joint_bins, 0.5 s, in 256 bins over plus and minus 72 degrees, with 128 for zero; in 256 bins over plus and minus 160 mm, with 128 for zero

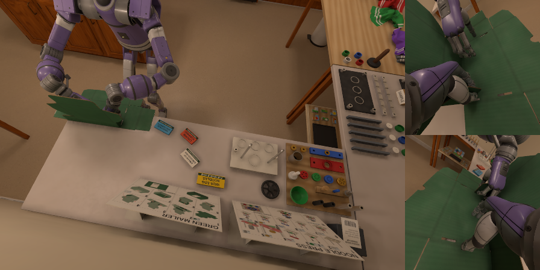R joints 67 33 -39 98 72 -77 -37, 498 -82 844, 1 1 -100, 23 97 1, 75, tips 15 3 125, 21 93 125, 4 95 126, -12 96 122. L joints 84 34 -61 96 66 -77 -20, 519 86 847, 0 25 -97, -33 91 24, 19, tips 14 -40 123, 21 -52 121, 5 -95 124, -13 -72 122. Torso joints 406. Base. Camera 987 593 1826, -42 -2 -91, -16 99 5

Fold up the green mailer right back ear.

103 151 162 121 164 146 98 174 128 128 128 128 126 128 128 123 128 128 124 128 128 128 128 128 128 128 128 11 128 128 128 128 128 128 128 128 128 128 128 128 128 128 128 128
